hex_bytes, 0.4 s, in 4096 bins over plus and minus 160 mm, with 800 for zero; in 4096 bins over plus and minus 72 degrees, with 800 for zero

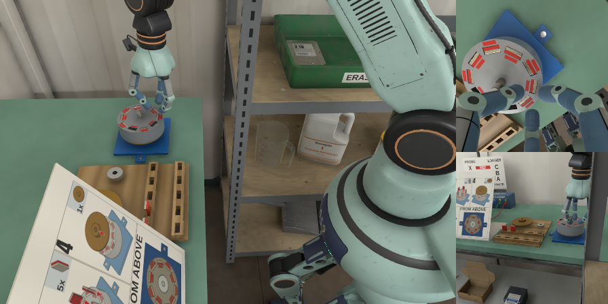R -156 499 639, -6 100 -6, 95 7 30, 23, tips 0 -19 147, 14 9 146, -20 12 147. Base. Camera 584, 3 72 69, 100 -4 0

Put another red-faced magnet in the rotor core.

53B7397387F08045A7D888008008007F57F680C8167F0800800800800
